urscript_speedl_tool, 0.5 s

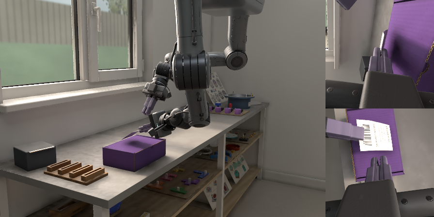R -67 240 1328, -38 81 -44, -86 -14 49, 4. L -76 294 1239, -70 34 63, 30 94 -17, 0. Base. Camera 430, 0 17 99, 100 0 0

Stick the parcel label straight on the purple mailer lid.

speedl(in_tool([0.000, 0.000, 0.000, 0.00, 0.00, 0.00]), a=5) # right
rq_move(236) # right
speedl(in_tool([0.000, 0.000, 0.000, 0.00, 0.00, 0.00]), a=5) # left
rq_move(254) # left
set_base([0.000, 0.000, 0.000])
